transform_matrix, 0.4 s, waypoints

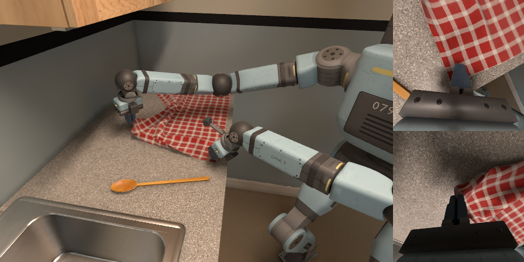R 681 -692 985, 0 -18 -98, -99 -13 2, 3. L 494 -381 932, 10 -58 -81, -99 -16 0, 0. Camera 915 103 1456, -48 -68 -56, -82 57 2
right matrix: 0.133 -0.991 0.002 0.681 -0.975 -0.131 -0.178 -0.692 0.177 0.022 -0.984 0.985; gripper: 0.003
left matrix: 0.131 -0.987 0.097 0.494 -0.799 -0.163 -0.579 -0.381 0.587 -0.002 -0.810 0.932; gripper: 0.000

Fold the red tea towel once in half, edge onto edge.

right matrix: 0.117 -0.993 0.002 0.695 -0.976 -0.116 -0.185 -0.693 0.184 0.020 -0.983 0.983; gripper: 0.000
left matrix: 0.137 -0.986 0.093 0.495 -0.803 -0.166 -0.573 -0.381 0.580 0.003 -0.814 0.926
